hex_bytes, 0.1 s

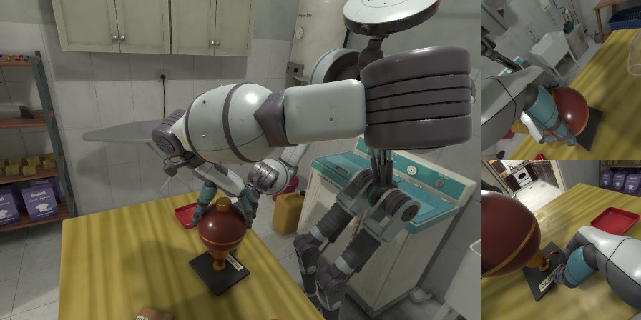R 9 606 610, 5 64 -76, -95 26 16, 11, tips 22 35 154, 23 78 154, 9 54 93. L -5 454 546, 0 100 -1, -100 0 -6, 114, tips 21 11 153, 31 -123 154, 6 -124 155. Camera 639, 4 45 89, 100 -9 0

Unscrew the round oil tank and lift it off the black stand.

800800800800800800C3C8008008008008008008008008007F17FB8007FA7E268B29D800800800800800800800800800
